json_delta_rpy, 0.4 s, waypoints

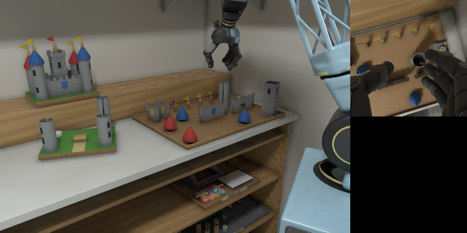R 590 -489 236, 28 -29 -92, -68 -74 2, 56, tips 0 -40 176, 30 38 178, 0 39 178, -30 38 178. Camera 115 728 455, 47 -81 -34, -87 -50 -2

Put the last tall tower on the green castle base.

{"arm": {"position": {"x": -14.6, "y": -40.7, "z": -40.1}, "rotation": {"roll": -1.1, "pitch": -1.0, "yaw": -2.5}, "thumb": {"thumb_x": 0.0, "thumb_y": -0.2, "thumb_z": 0.0}, "index": {"index_x": 0.0, "index_y": -0.2, "index_z": 0.2}, "middle": {"middle_x": 0.0, "middle_y": 0.5, "middle_z": 0.1}, "ring": {"ring_x": 0.0, "ring_y": -0.6, "ring_z": -0.2}}}
